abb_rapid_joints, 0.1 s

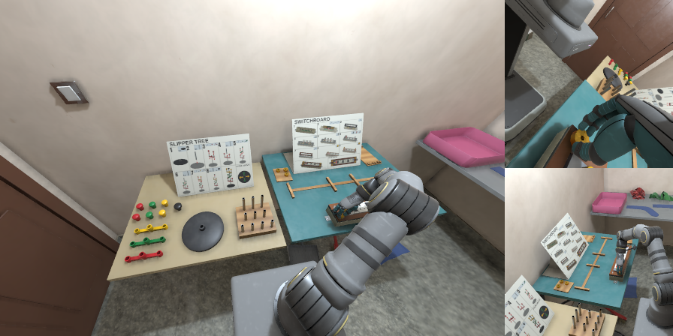R joints 63 44 12 82 14 85 -145, 320 -286 70, -1 0 -100, 4 100 0, 16, tips 13 24 104, 21 52 106, 6 54 106. Torso joints 517. Base. Head -10 44. Camera 20 144 694, 71 -12 -69, -17 -98 0
MoveAbsJ [63.5,43.6,11.7,81.7,14.0,85.4,-145.4], vmax, fine, tool0;
g_MoveTo 16.3;
Set_thumb [13.3,24.3,104.3];
Set_index [20.6,52.4,105.7];
Set_middle [5.6,54.2,105.7];
Set_torso [517.5];
Set_base [0.0,0.0,0.0];
Set_head [-9.9,43.9];

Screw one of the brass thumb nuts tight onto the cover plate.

MoveAbsJ [68.1,35.6,9.6,94.9,28.6,69.9,-130.0], vmax, fine, tool0;
g_MoveTo 1.3;
Set_thumb [13.3,36.3,101.3];
Set_index [18.5,45.4,103.7];
Set_middle [4.6,46.2,102.7];
Set_base [0.1,0.2,0.0];
